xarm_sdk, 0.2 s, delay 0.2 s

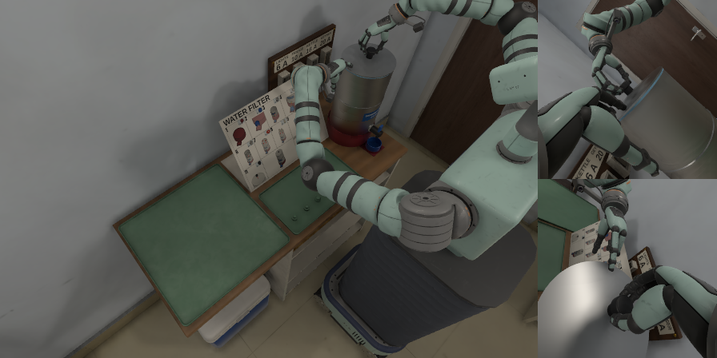R 523 -218 1188, 0 0 -100, 69 73 -1, 24, tips 12 21 104, 18 57 105, 3 58 104. L 533 -100 1137, 3 -58 -82, -3 82 -58, 58, tips 12 11 103, 13 -84 105, 6 -36 62. Base. Camera 31 680 1870, 41 -37 -83, -67 -75 0
right.set_servo_cartesian([522.8, -217.6, 1188.0, -179.7, 0.1, 136.6])
right.set_gripper_position(255)
right.move_thumb(12.1, 20.9, 104.1)
right.move_index(18.2, 57.4, 104.9)
right.move_middle(3.2, 57.8, 104.5)
left.set_servo_cartesian([533.0, -100.4, 1137.4, -144.8, 0.2, -177.4])
left.set_gripper_position(613)
left.move_thumb(12.3, 10.6, 103.2)
left.move_index(12.6, -84.1, 105.2)
left.move_middle(5.5, -36.2, 61.8)
base.move(0.0, 0.0, 0.0)

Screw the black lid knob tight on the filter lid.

right.set_servo_cartesian([524.4, -216.6, 1187.5, -179.5, 0.0, 96.8])
right.set_gripper_position(101)
right.move_thumb(14.2, 38.9, 98.4)
right.move_index(17.5, 45.6, 101.8)
right.move_middle(3.4, 52.0, 102.6)
left.set_servo_cartesian([534.0, -100.7, 1133.7, -145.4, 0.1, -177.4])
left.set_gripper_position(453)
left.move_thumb(12.0, 11.0, 103.1)
left.move_index(13.7, -73.5, 107.1)
left.move_middle(5.6, -36.3, 61.4)
base.move(0.0, -0.2, 0.0)
